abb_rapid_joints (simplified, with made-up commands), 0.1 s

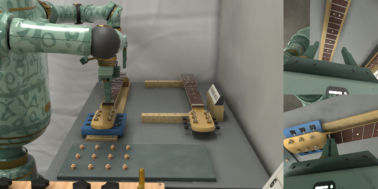R joints 91 -4 -97 97 -128 100 71, 343 95 70, 0 1 -100, 1 100 1, 4. L joints 80 76 -71 134 127 -116 6, 343 314 141, 0 0 -100, 100 0 0, 75. Torso joints 340. Base. Camera 502 -1183 469, -3 96 -29, 100 3 -1
T_ROB_R: MoveAbsJ [91.1,-3.7,-97.3,96.9,-127.6,100.5,70.8], v10, fine, tool0;
T_ROB_R: g_MoveTo 3.5;
T_ROB_L: MoveAbsJ [79.8,76.1,-71.0,134.0,127.4,-116.4,5.8], v10, fine, tool0;
T_ROB_L: g_MoveTo 75.2;
Set_torso [339.9];
Set_base [0.0,0.0,0.0];

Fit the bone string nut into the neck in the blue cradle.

T_ROB_R: MoveAbsJ [90.8,-3.5,-97.6,96.8,-127.8,100.2,70.8], v20, fine, tool0;
T_ROB_R: g_MoveTo 0.0;
Set_base [0.0,-0.1,0.0];
